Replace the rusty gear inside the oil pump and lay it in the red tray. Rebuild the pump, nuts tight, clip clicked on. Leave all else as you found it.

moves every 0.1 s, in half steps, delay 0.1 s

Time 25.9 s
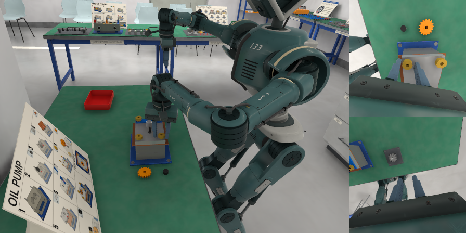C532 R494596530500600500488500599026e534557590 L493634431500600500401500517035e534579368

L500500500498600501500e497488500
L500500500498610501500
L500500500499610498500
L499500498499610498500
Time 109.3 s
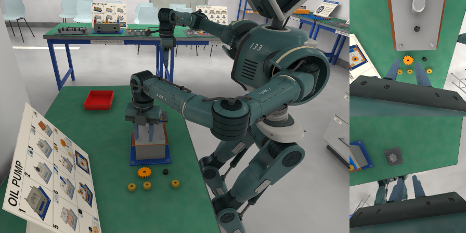C532 R494596530500600500488500599026e534557590 L479626423500600500594500466040e532571370

L522464578500606500500
L521462580500606500500
L521462580500606500500e472476545
L521464577500606500500e475476545
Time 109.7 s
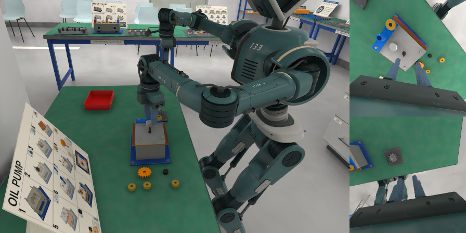C532 R494596530500600500488500599026e534557590 L484618440500600500542500409040e526568379

L522466578500606500500e475478551
L520478575500602500500
L517498567500592500500
L513526552500570500500
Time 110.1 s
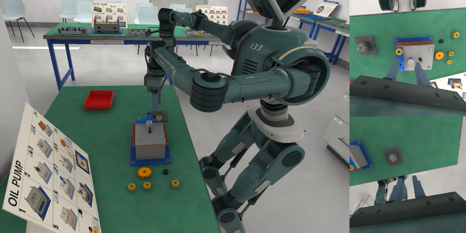C532 R494596530500600500488500599026e534557590 L488614458500600500461500408040e522565389

L509554535500548500500
L506576516500524500500
L501582504
L500564500
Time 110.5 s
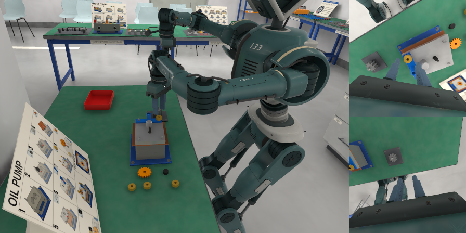C532 R494596530500600500488500599026e534557590 L489628461500600499447500415040e521572393

L500540500
L500518500e500502500
hold
hold
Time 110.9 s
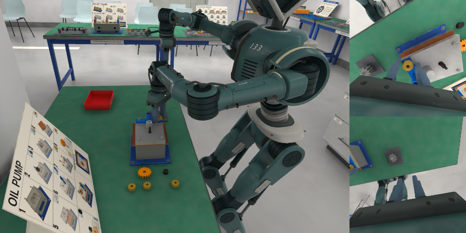C532 R494596530500600500488500599026e534557590 L489633461500600499447500415040e521574393

hold
hold
L500500500500500500460
hold
hold
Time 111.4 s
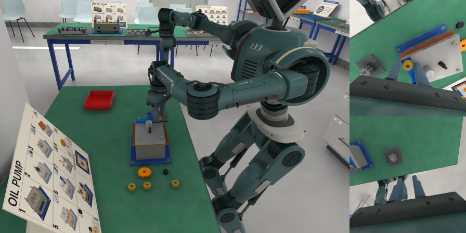C532 R494596530500600500488500599026e534557590 L489633461500600500447500415025e521574393

hold
hold
hold
L500500500500492500500
L500500500500454500500
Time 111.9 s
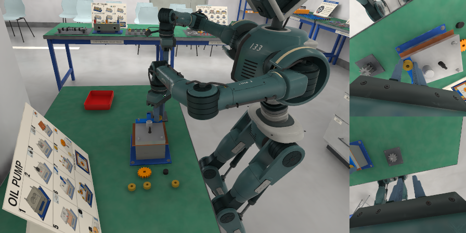C532 R494596530500600500488500599026e534557590 L489633461500600499448500415024e521574393

L500500500500412500500
L500500500501392502500
L500500500501390502500
L500500500502390499500e502504499
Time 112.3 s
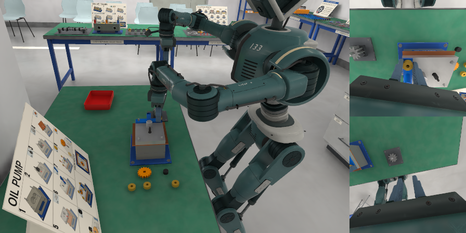C532 R494596530500600500488500599026e534557590 L489633461500600499509499400024e521577393

L500500500503388500500
L500500500501390502500
L500500500501390502500
L500500500503388500500
